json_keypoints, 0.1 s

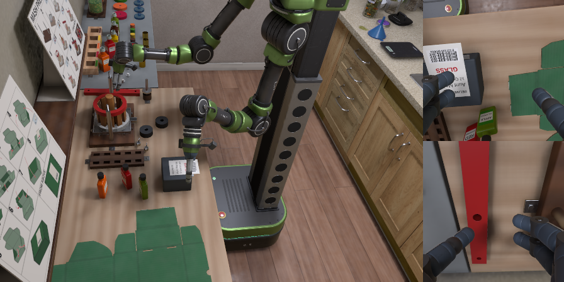R 687 -213 76, 25 1 -97, -7 100 0, 44, tips 0 -31 145, 12 30 147, -12 30 147. L 406 434 177, 0 0 -100, 18 98 0, 90, tips 0 54 146, 12 -53 147, -12 -52 146. Base. Camera 555 1306 1170, -17 -70 -69, -98 16 9
{"right": {"points": [657.8, -215.1, 192.3, 689.8, -245.4, 76.2, 685.1, -181.5, 75.9], "thumb": [0.0, -31.0, 145.2], "index": [11.5, 30.2, 146.6], "middle": [-11.5, 30.3, 147.0]}, "left": {"points": [405.7, 434.5, 296.8, 415.7, 488.4, 176.8, 396.3, 380.5, 176.8], "thumb": [0.0, 54.2, 145.6], "index": [11.5, -52.6, 146.9], "middle": [-11.5, -52.5, 146.5]}, "base": [0.0, 0.0, 0.000]}

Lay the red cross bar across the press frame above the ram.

{"right": {"points": [671.1, -237.1, 162.5, 702.2, -270.9, 47.1, 706.0, -206.8, 47.2], "thumb": [0.0, -31.1, 145.2], "index": [11.5, 30.4, 146.6], "middle": [-11.5, 30.5, 147.0]}, "left": {"points": [406.1, 434.3, 296.6, 416.2, 488.6, 176.6, 396.6, 380.0, 176.6], "thumb": [0.0, 54.5, 145.5], "index": [11.5, -52.4, 146.7], "middle": [-11.5, -53.5, 146.2]}}
